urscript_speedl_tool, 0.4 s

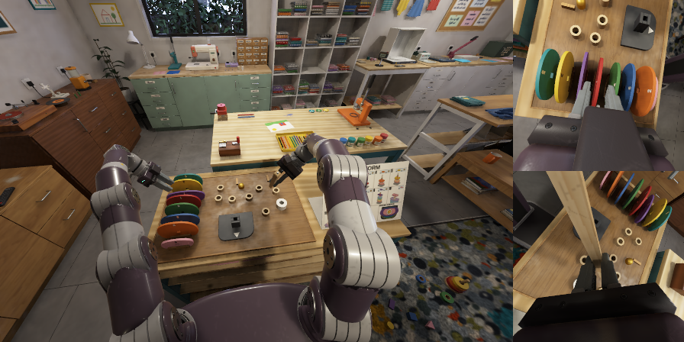R 76 539 495, -61 78 -15, -66 -41 63, 15. L -397 587 517, 54 84 7, 15 0 -99, 30. Base. Camera 782, 0 69 72, 100 0 0

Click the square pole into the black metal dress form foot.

speedl(in_tool([-0.004, 0.128, 0.132, -0.17, 0.26, 0.81]), a=5) # right
rq_move(255) # right
speedl(in_tool([0.000, 0.000, 0.000, 0.00, 0.00, 0.00]), a=5) # left
rq_move(174) # left
set_base([0.000, 0.000, 0.000])
